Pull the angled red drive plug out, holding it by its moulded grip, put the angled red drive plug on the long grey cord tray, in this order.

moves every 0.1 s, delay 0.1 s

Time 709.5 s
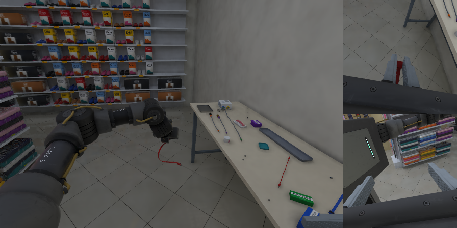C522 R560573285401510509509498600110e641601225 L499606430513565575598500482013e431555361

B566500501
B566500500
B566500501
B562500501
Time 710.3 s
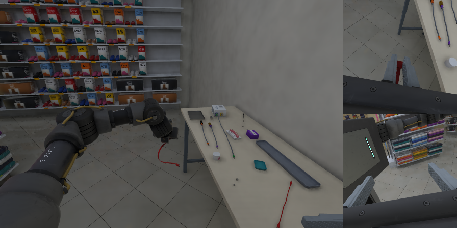C522 R560573285401510509509499600110e640601224 L499606430513566574598500482013e430555360

B526500500
B516500500
hold
B501500495
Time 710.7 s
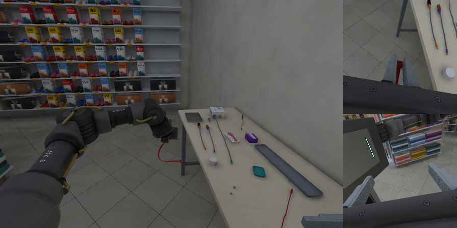C522 R560573284401510509509499600110e640601224 L499606430513566574598500482013e430555360

B500500486
B500500475
R503501501 L503501501 B500500465
L503500500 B500500456
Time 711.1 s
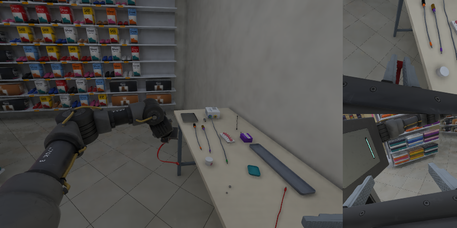C522 R560573285401510509509498600110e641601225 L499606430514565574598500482013e431555361

L502499499 B500500449
B500500441
B500500435
R501500499 L501500500 B500500430
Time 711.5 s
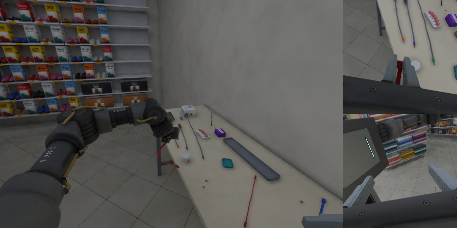C522 R560573285401510509509498600110e641601224 L499606430514565574598500482013e431555361

B500500426
L501499499 B500500423
B500500421
B500500422
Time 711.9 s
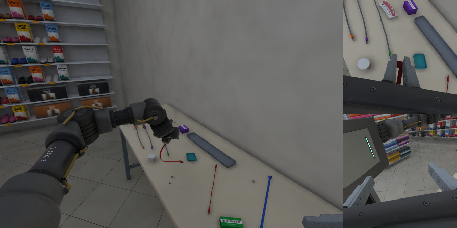C522 R560573284401510509509498600110e641601224 L500606430513566574598500482013e431555361

B500500423
B500500424
B500500428
B500500434
